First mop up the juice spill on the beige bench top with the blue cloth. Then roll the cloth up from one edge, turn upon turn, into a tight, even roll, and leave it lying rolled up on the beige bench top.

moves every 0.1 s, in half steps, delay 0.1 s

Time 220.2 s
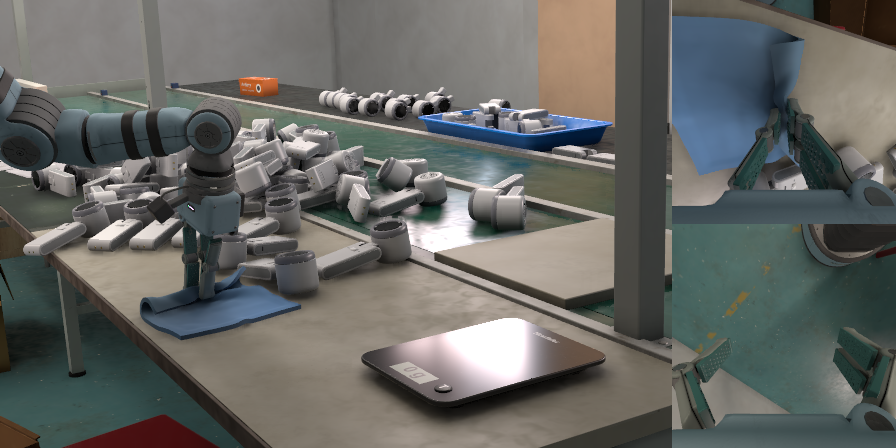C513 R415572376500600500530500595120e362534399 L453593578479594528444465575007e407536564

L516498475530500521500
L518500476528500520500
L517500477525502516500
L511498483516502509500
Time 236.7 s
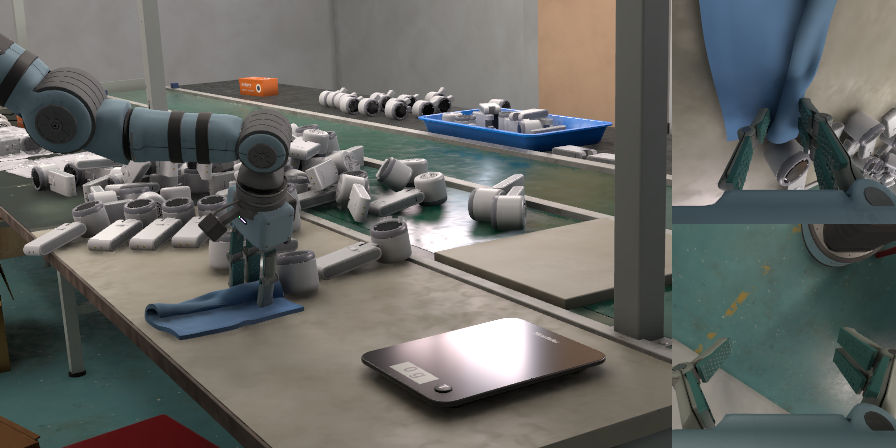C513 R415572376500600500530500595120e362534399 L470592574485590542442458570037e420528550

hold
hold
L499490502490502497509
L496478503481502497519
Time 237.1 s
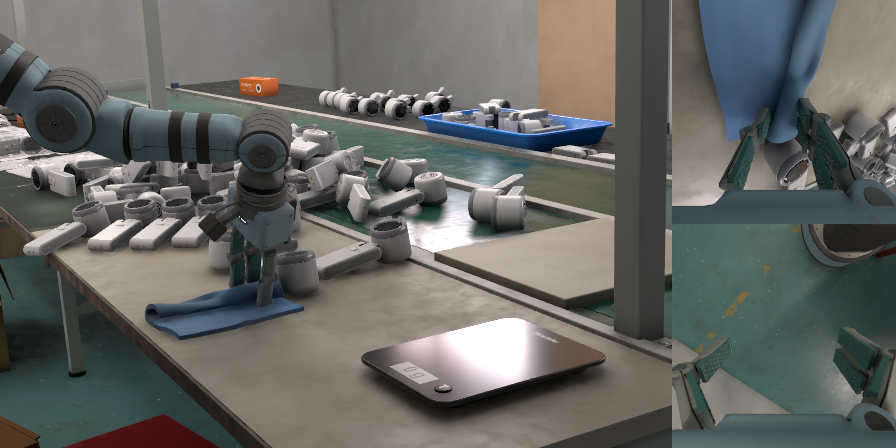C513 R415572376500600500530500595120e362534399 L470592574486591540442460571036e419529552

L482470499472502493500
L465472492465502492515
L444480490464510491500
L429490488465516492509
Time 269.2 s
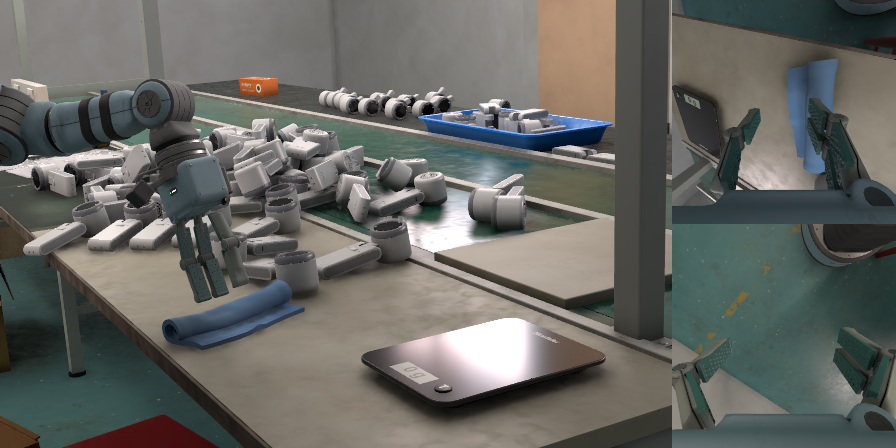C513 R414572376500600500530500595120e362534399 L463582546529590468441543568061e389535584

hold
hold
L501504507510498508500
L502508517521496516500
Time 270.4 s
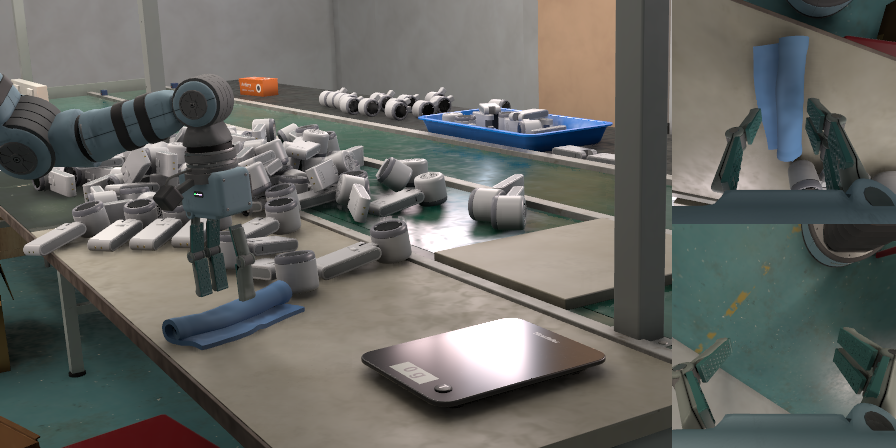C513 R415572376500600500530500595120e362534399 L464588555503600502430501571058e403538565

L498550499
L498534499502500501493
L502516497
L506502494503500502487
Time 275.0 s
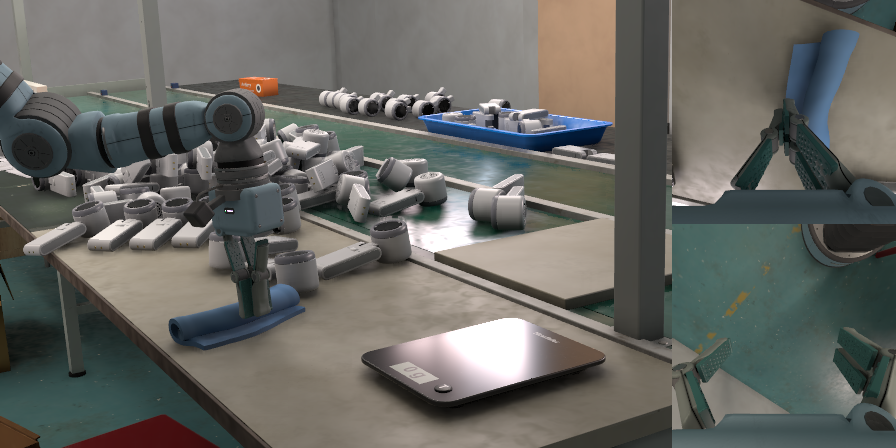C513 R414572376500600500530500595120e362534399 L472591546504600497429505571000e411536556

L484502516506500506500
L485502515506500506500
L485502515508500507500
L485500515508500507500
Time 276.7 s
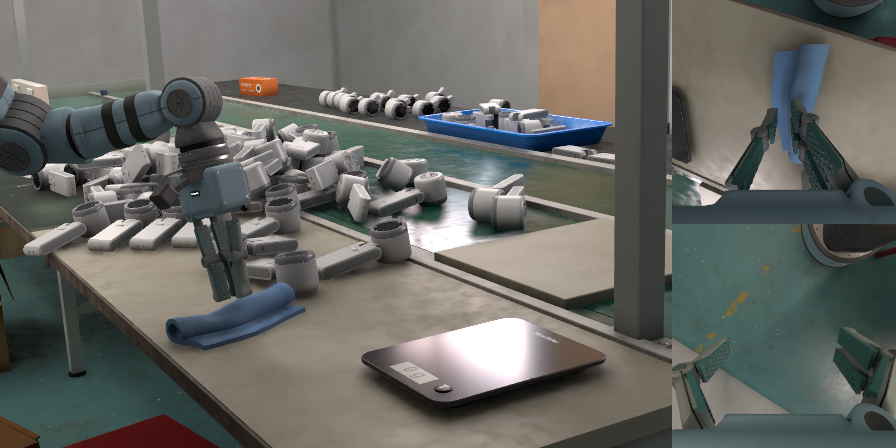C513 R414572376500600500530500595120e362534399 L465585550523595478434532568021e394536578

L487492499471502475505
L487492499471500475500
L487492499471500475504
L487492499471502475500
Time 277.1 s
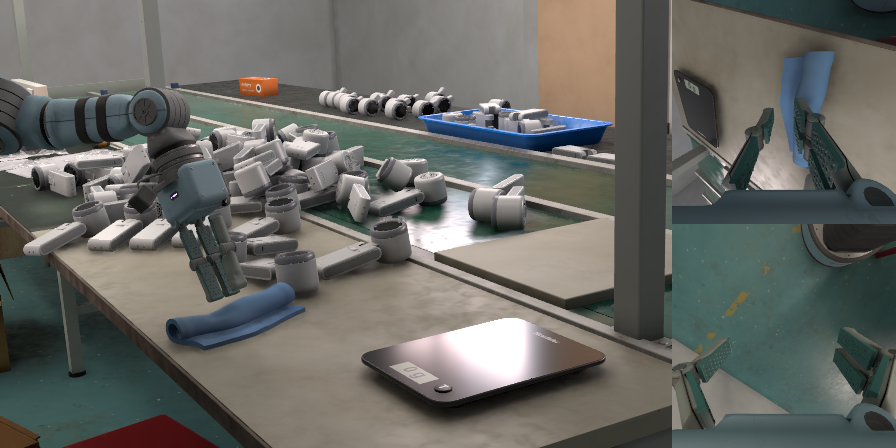C513 R414572376500600500530500595120e362534399 L463583550539583461442555560030e384530591

L488490498471502475504
L488490498471502475500
L487492499471502475505
L487492502473502474500
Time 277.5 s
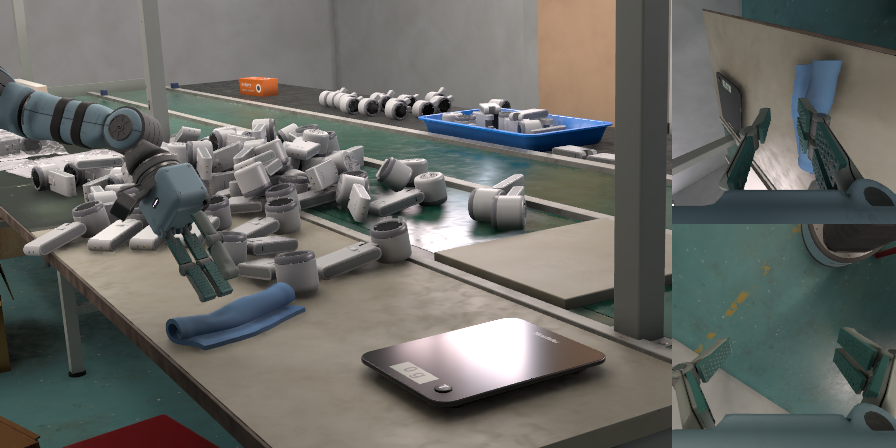C513 R414572376500600500530500595120e362534399 L461581549550568446453573549037e376525598

L487492502473500474504
L487492502472500476500
L489494503474500477500
L495494502484500484500
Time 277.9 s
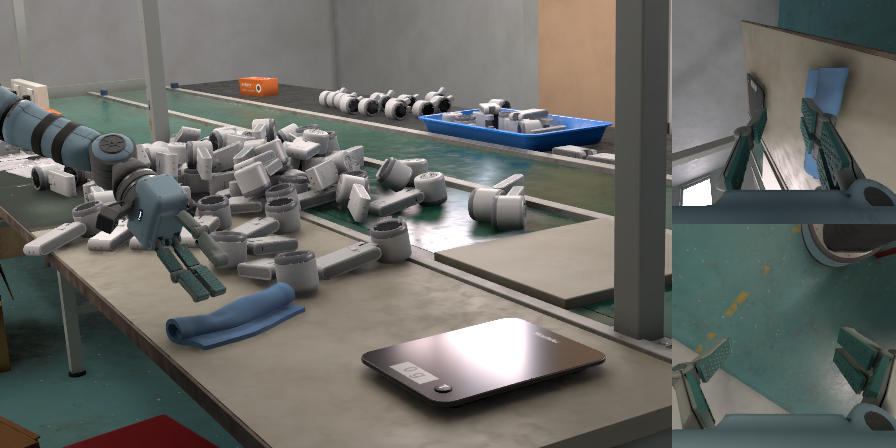C513 R414572376500600500530500595120e362534399 L458580550561544434470590532044e371526598

hold
hold
L500500500
L500502500
L500514500
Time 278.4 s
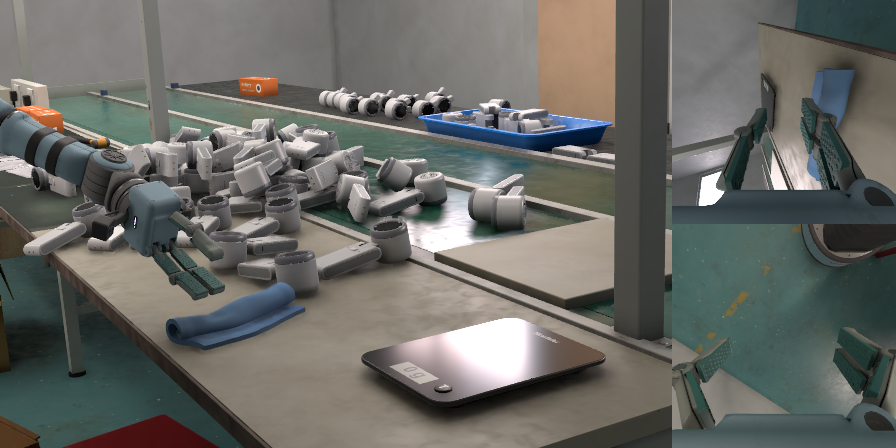C513 R414572376500600500530500595120e362534399 L458579550562540433473591530044e370527597

L500528500
L500530500
L501524498
L508514490
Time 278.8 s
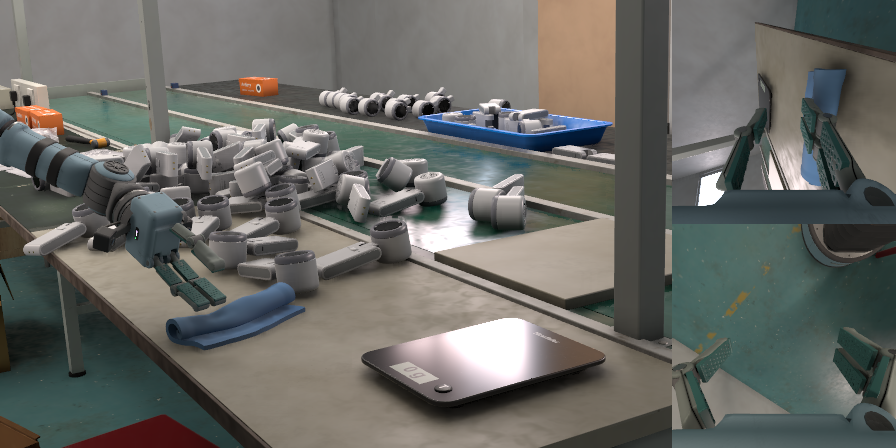C513 R414572376500600500530500595120e362534399 L458585550562540433473592530044e370531593

L516506484
L522504478
L521506475
L523506474
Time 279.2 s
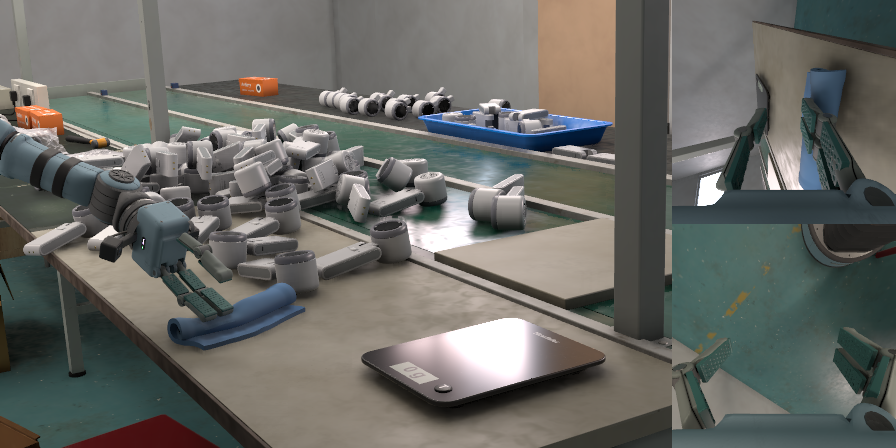C513 R414572376500600500530500595120e362534399 L461586546562540433473592530044e373535589

L523506476
L515504485
hold
hold
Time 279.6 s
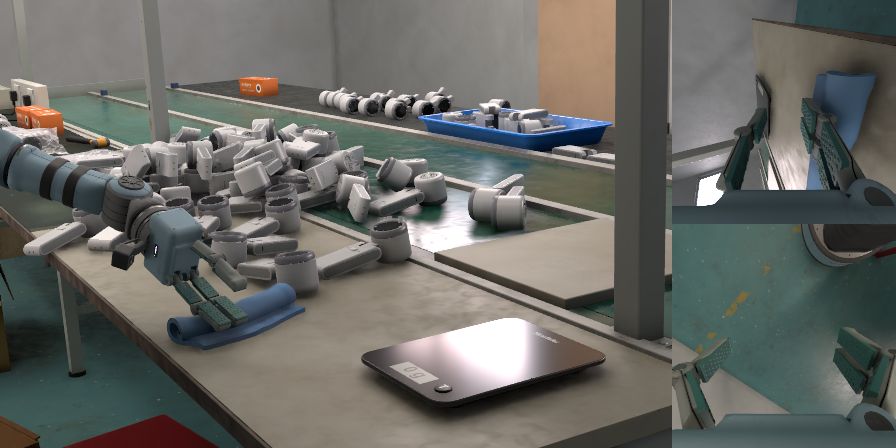C513 R415572376500600500530500595120e362534399 L465587542562540433473592530044e375538585

hold
hold
L499470502
L498446503502500501500
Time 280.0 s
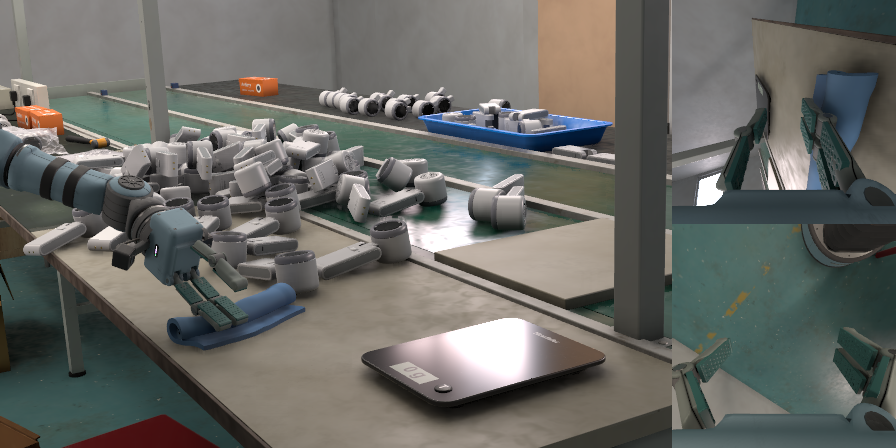C513 R414572376500600500530500595120e362534399 L465587542562540433473591530044e374537587

L490456515511500509500
L483482527522502519503
L479496534528504524500
L478500536528504524500
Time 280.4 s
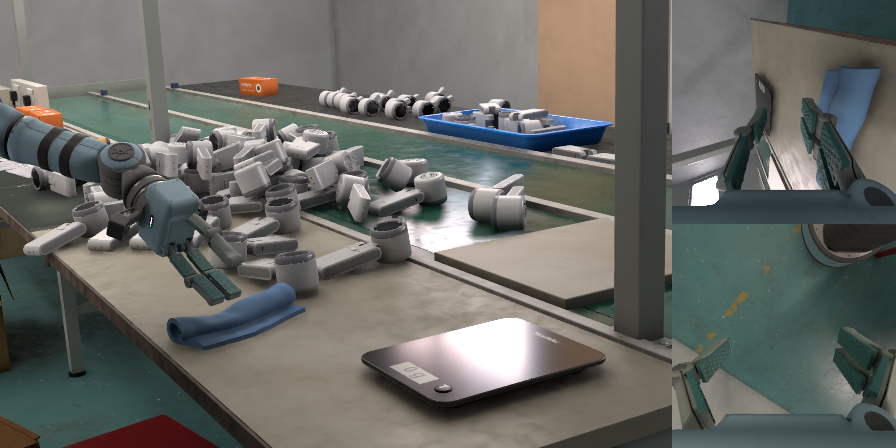C513 R414572376500600500530500595120e362534399 L462580546558553438465585539047e375527597

L478502536529504525500
L479506534528504524500
L487530523518502517500
L494552510
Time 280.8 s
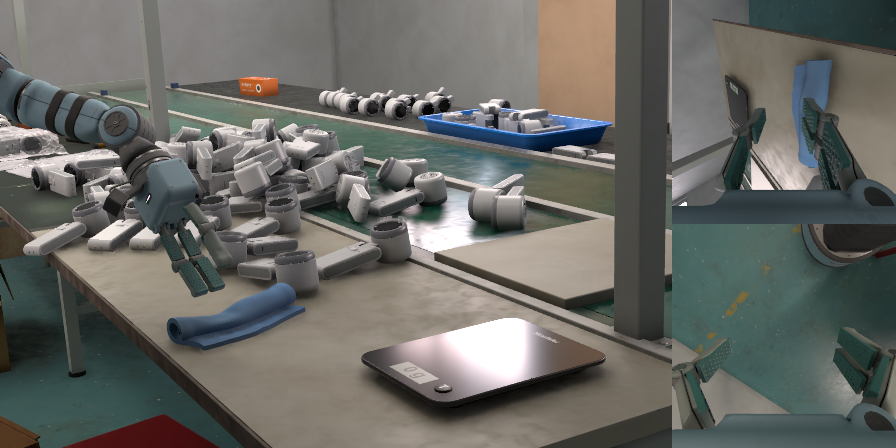C513 R414572376500600500530500595120e362534399 L458581553546573449453569555047e378521601

L500554500
L501542498500500500491
L501524498
L502512497502500501481
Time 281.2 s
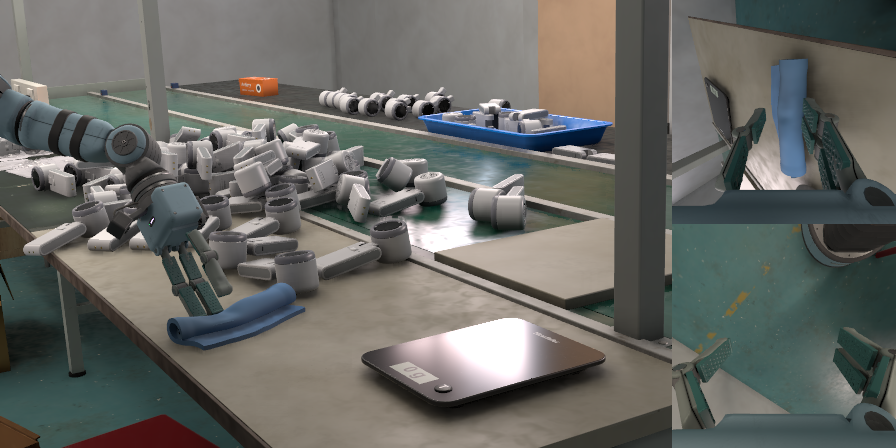C513 R414572376500600500530500595120e362534399 L458591553544574449452568556041e377529595

L501506498
hold
hold
L500500500500500500490
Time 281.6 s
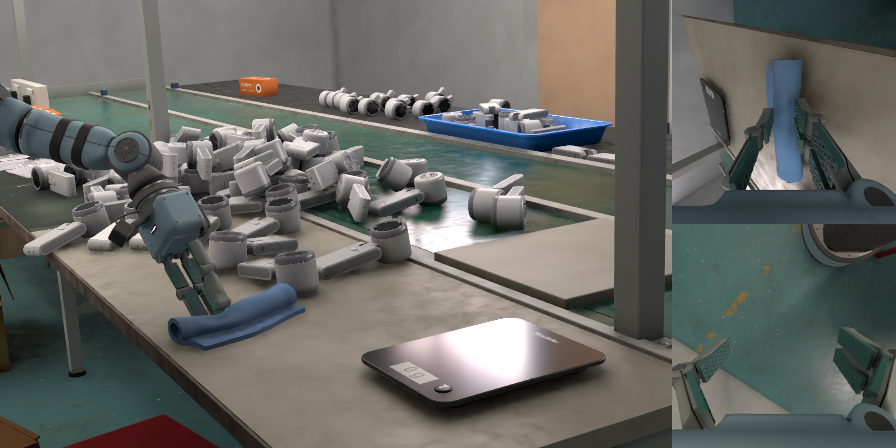C513 R414572376500600500530500595120e362534399 L458592553544574450452567556027e377530594

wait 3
L500500500
hold
hold
L504496493502500501516
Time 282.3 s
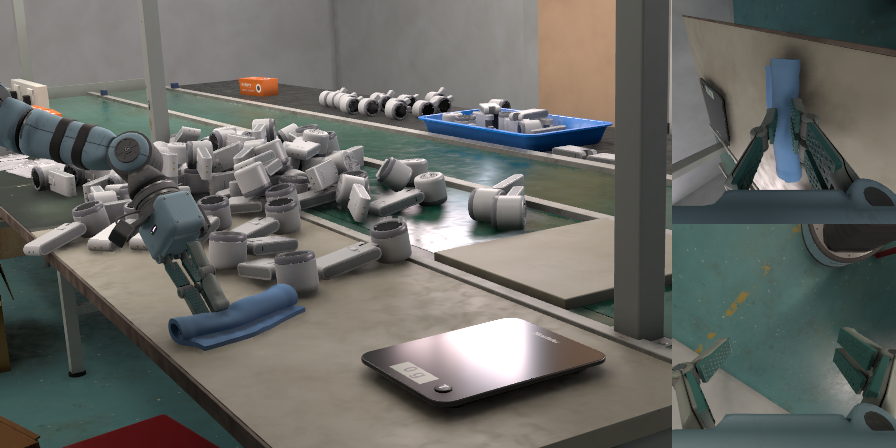C513 R414572376500600500530500595120e362534399 L458592553544574450452567556017e377530594

L510490487506500506529
L514490483514500512500
L515492481522500519528
L519496478529500523500
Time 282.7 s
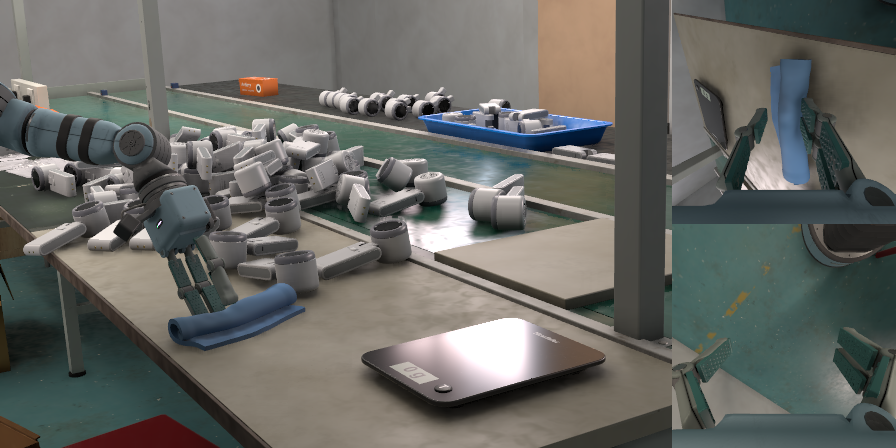C513 R414572376500600500530500595120e362534399 L461590550538582456447558562054e382533590

L522500478530498524504
L522502478529498525500
L519504478529500525500
L518506480531500526500
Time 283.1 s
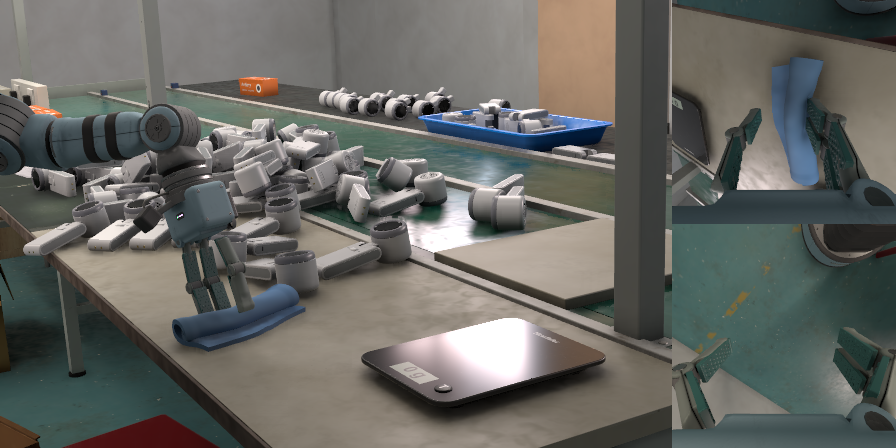C513 R414572376500600500530500595120e362534399 L465591545520595477438530572058e394539574

L515506481529500525500
L507504488519500515500
hold
L498500499
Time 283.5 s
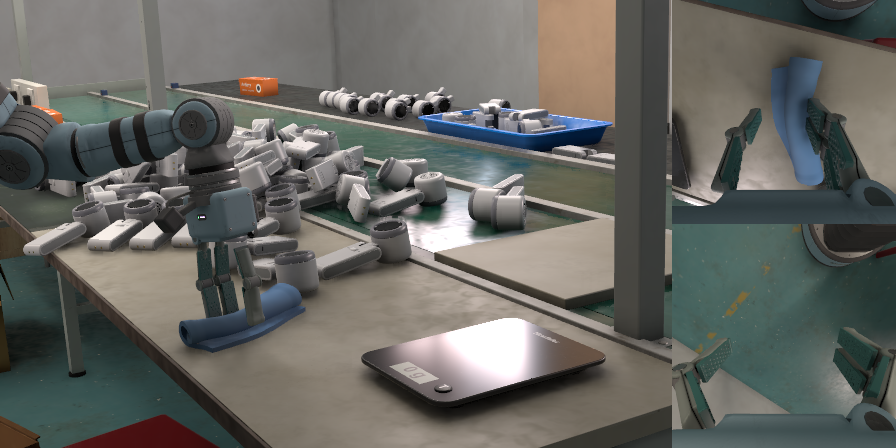C513 R415572376500600500530500595120e362534399 L467591544511599488435516575058e402540562

hold
hold
L496508516509496509512
L495514534516492516516
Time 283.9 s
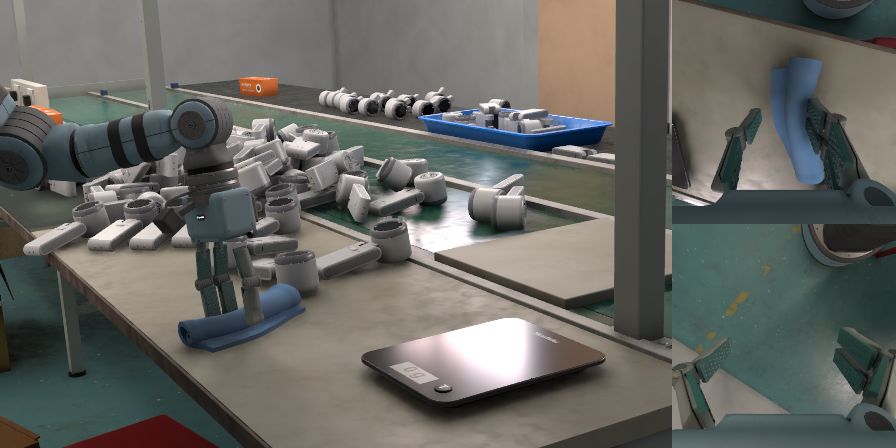C513 R414572376500600500530500595120e362534399 L466592546507599492434511574066e402540561

L505516553516486516500
L520512564514484512500
L518506546
L508500518503496502500
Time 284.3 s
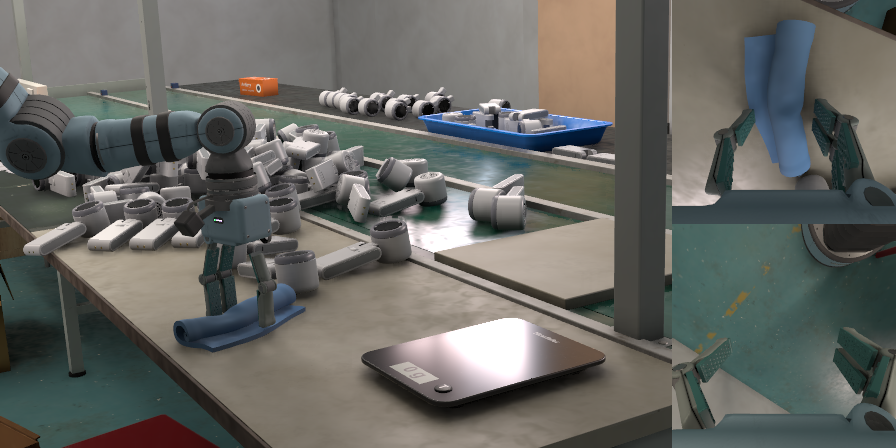C513 R415572376500600500530500595120e362534399 L469595555500600499427501569074e409536560

L501498503
hold
L500500500501500498482
L498498499501496498500
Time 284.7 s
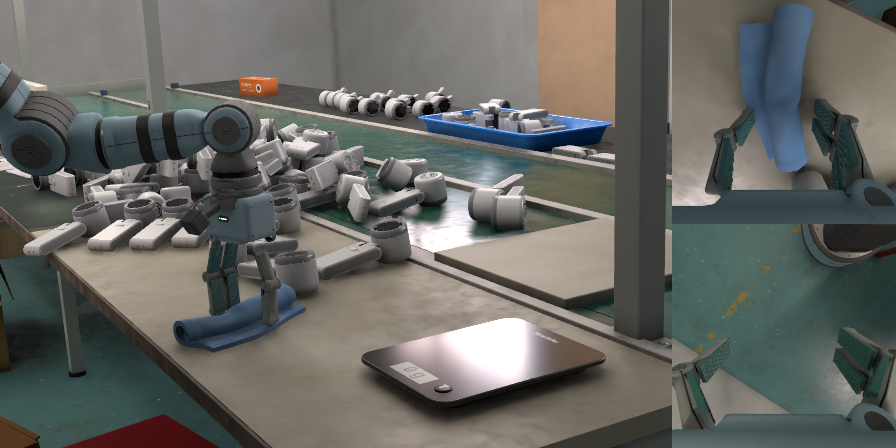C513 R414572376500600500530500595120e362534399 L469594555501600500427501568065e409536561

L495496497500492500469
L495496497500490500500
L498498499500492500500
L500500500500494500500
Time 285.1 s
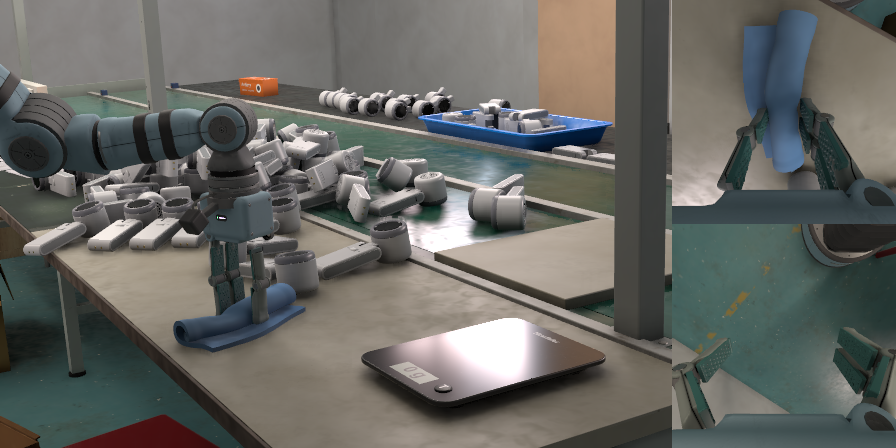C513 R414572376500600500530500595120e362534399 L468594555501600500423501564040e408537561

L500500500
hold
L499500502500500500490
L499500502500500500490
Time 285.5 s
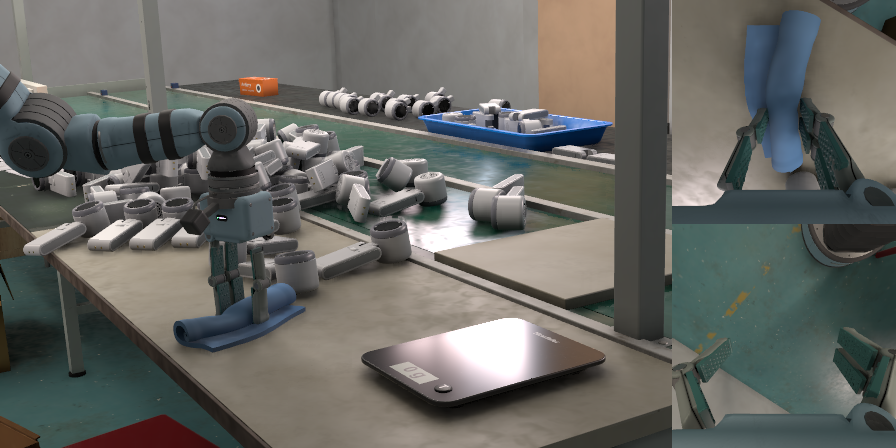C513 R414572376500600500530500595120e362534399 L468594555501600500422500563039e408537561

L500500500500500500490
L498498499500500500497
hold
L500500500
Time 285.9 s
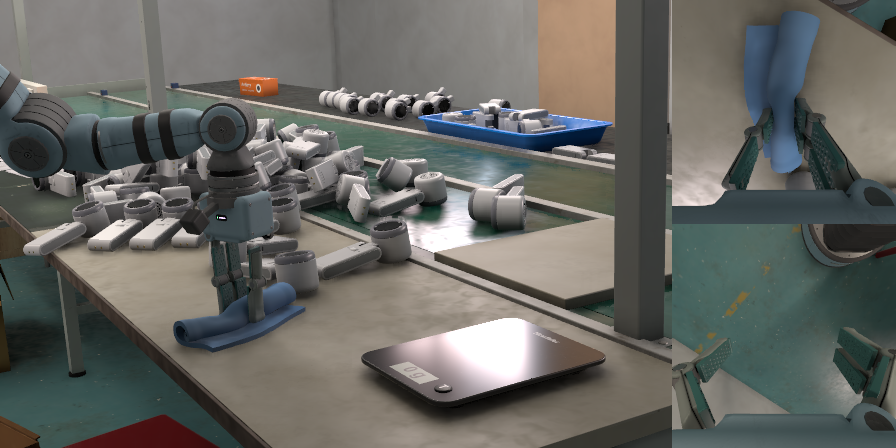C513 R414572376500600500530500595120e362534399 L468594555501600500422501563027e408537561

hold
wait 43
L500500500500502500500
L504500497500508500500
L507500495500516500500
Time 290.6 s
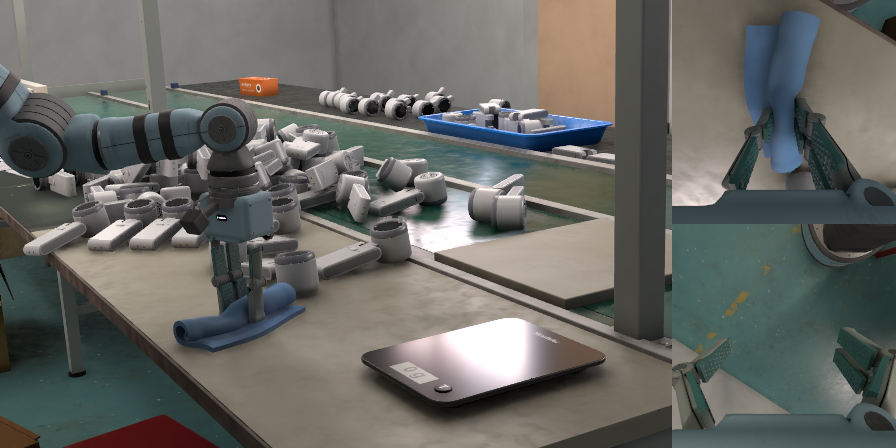C513 R414572376500600500530500595120e362534399 L468594555501600500423500564027e408536561

L513500493500526500500
L517498491500534500500
L519498490500538500500
L520498488500540500500
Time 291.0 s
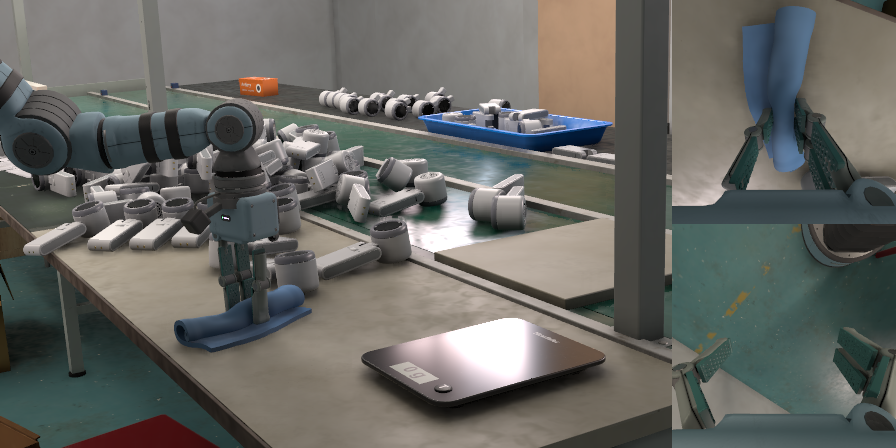C513 R414572376500600500530500595120e362534399 L472594553500600500440500580027e411535558

L520500488500540500500
L520500488500540500500
L520500488501540498500
L519498490501540498500
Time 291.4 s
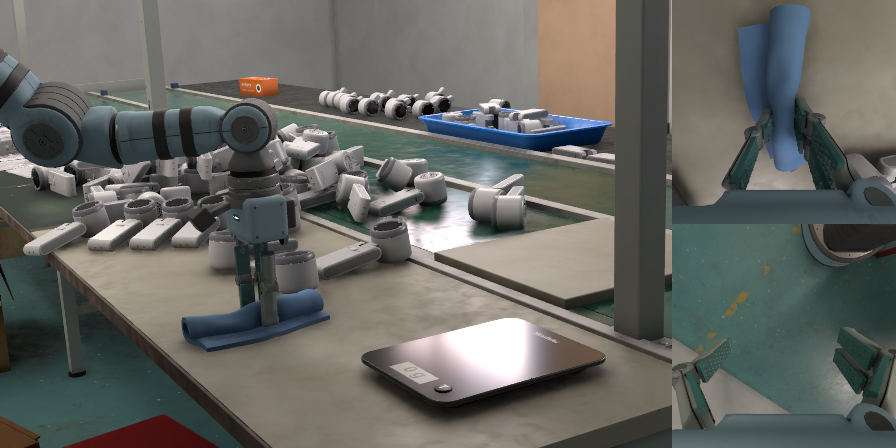C513 R414572376500600500530500595120e362534399 L476594551500600500465500594027e416532554

L519498490500540500500
L519498490500540500500
L517500489499538497500
L517500491499532497500
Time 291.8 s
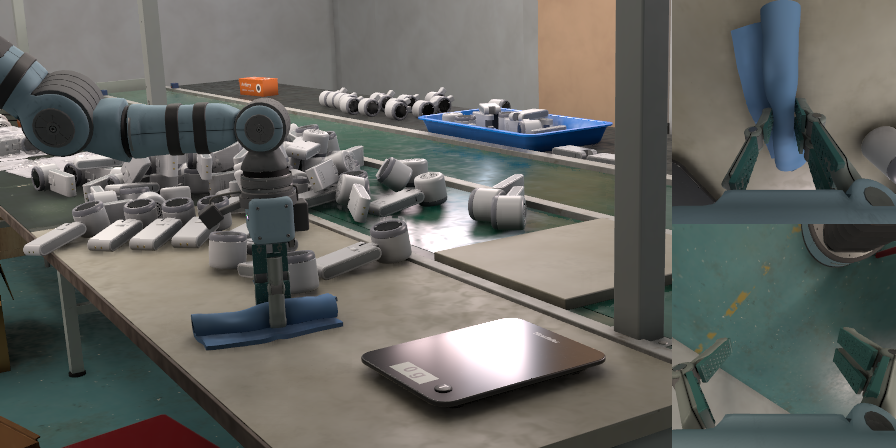C513 R414572376500600500530500595120e362534399 L479594549500600500490500600027e420528551

L510500494500518500500
L504498497500506500500
hold
hold
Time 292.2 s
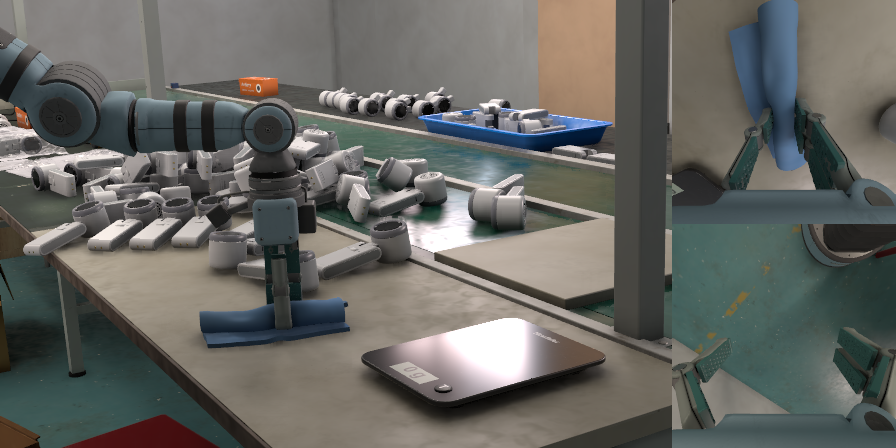C513 R414572376500600500530500595120e362534399 L481594548500600499502501600027e421527549

L499498502500500500519
L499494502500500500525
L501476503
L500456504
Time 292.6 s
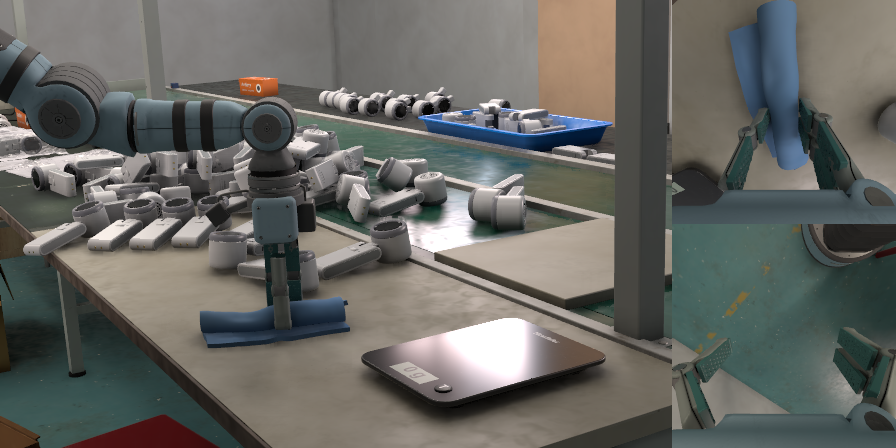C513 R414572376500600500530500595120e362534399 L481592548500600499502501600052e421527550

L500440509500500500493
L500440512500508500500
L500460509500546500500
L500484504501586503500
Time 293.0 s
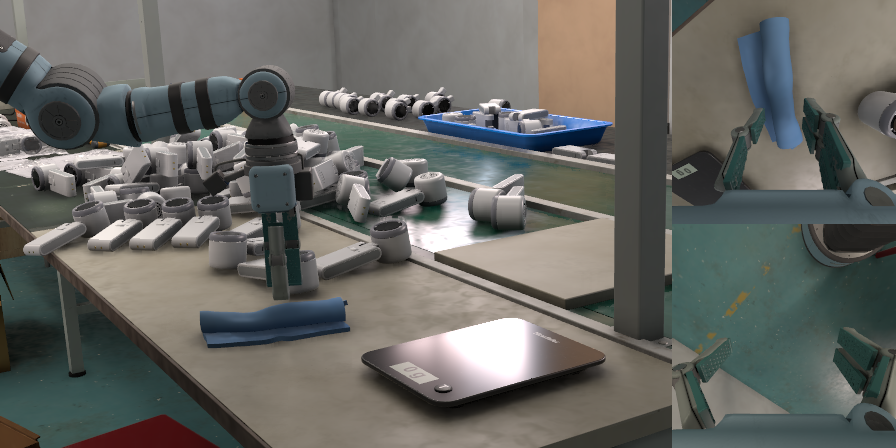C513 R414572376500600500530500595120e362534399 L481581550501600500508500600045e420527553

L500498500501608503500
L501500498499616502500
L500500500500616500500
L498498499500616500500
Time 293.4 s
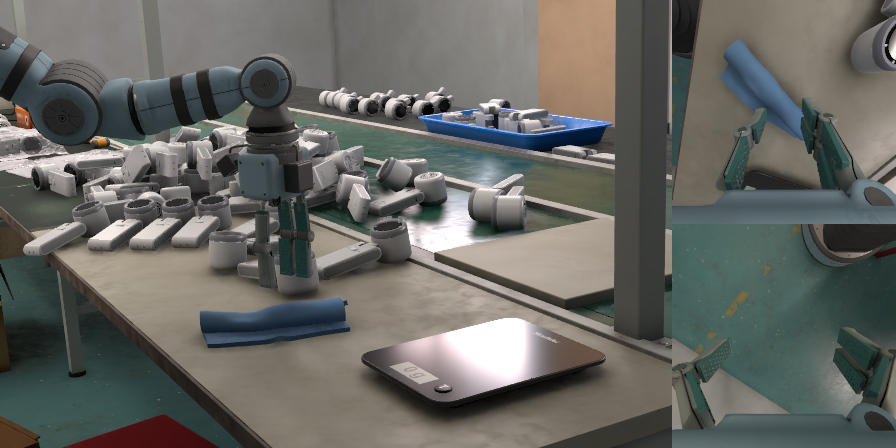C513 R415572376500600500530500595120e362534399 L481581550500600499574501567045e421526553

L498500499500616500500
L500500500500616500500
L500500500500616500500
L500500500500614500500
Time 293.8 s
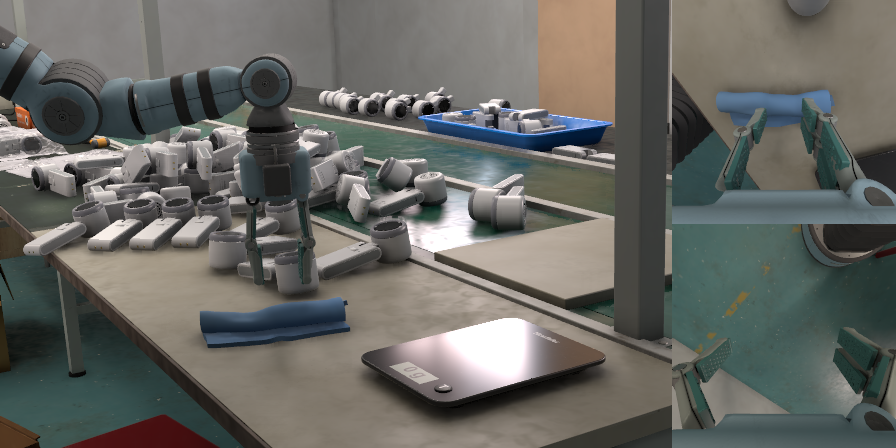C513 R414572376500600500530500595120e362534399 L481581550499600500600501491045e421526553

L500500500500616500500
L499498502503610499500
L497496505513576501500
L496494507523546499500
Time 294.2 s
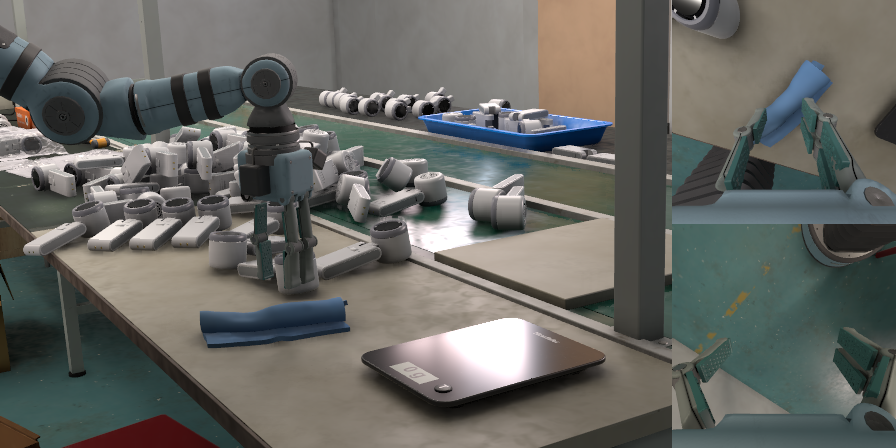C513 R414572376500600500530500595120e362534399 L481580550500600502565502424045e421527552

L496492507530526499500
L496490507533522498500
L496492507534522496500
L496492507532522495500
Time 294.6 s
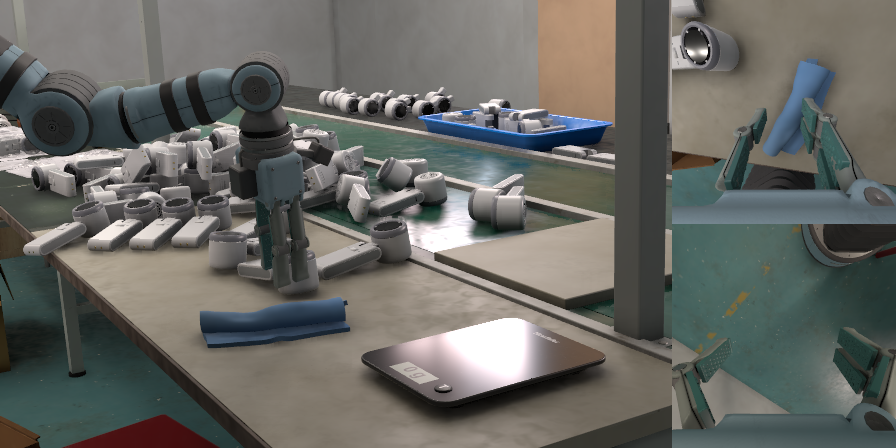C513 R414572376500600500530500595120e362534399 L480579552504597525546521414045e419530546

L496494507531522497500
L495496509533522498500
L496496507533522498500
L496496507533522498500
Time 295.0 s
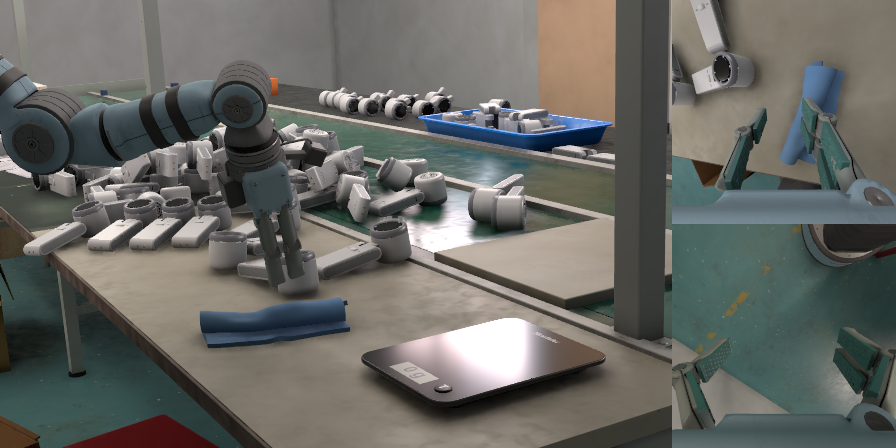C513 R414572376500600500530500595120e362534399 L479578553512588545532540414045e414535540

L496498507531522497500
L496500507532522495500
L496500507532522495500
L496502507534522496500
